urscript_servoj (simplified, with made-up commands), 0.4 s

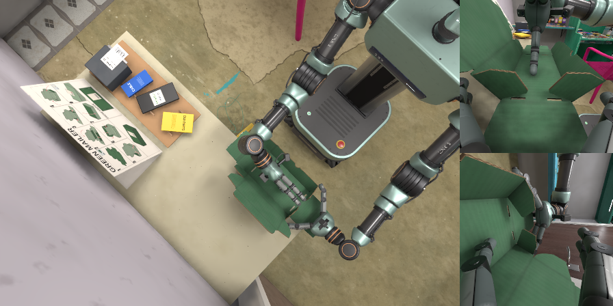R joints 38 -8 61 62 -87 -80, 616 55 945, 4 93 -35, 0 35 94, 126, tips 0 -75 145, 12 74 147, -12 74 147. L joints 41 9 42 80 -94 -10, 608 103 884, 0 -96 -28, -100 0 -1, 126, tips 0 101 126, 12 -101 129, -12 -102 129. Torso joints 690. Base. Camera 793 -78 2337, -9 -9 -99, -72 70 0
right: servoj([0.6662, -0.1465, 1.0582, 1.0797, -1.5206, -1.3982])
right: rq_move(0)
right: set_thumb([0.000, -0.075, 0.145])
right: set_index([0.012, 0.074, 0.147])
right: set_middle([-0.012, 0.074, 0.147])
left: servoj([0.7084, 0.1569, 0.7315, 1.3983, -1.6447, -0.1673])
left: rq_move(0)
left: set_thumb([0.000, 0.101, 0.126])
left: set_index([0.012, -0.101, 0.129])
left: set_middle([-0.012, -0.102, 0.129])
set_torso([0.690])
set_base([0.000, 0.000, 0.0000])

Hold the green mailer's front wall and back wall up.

right: servoj([0.6628, -0.1425, 1.0427, 1.0795, -1.5180, -1.4055])
right: set_thumb([0.000, -0.091, 0.137])
left: servoj([0.7030, 0.1366, 0.7443, 1.3855, -1.6305, -0.1561])
left: set_thumb([0.000, 0.102, 0.125])
left: set_index([0.012, -0.103, 0.128])
left: set_middle([-0.012, -0.103, 0.128])
set_base([0.000, 0.000, -0.0001])
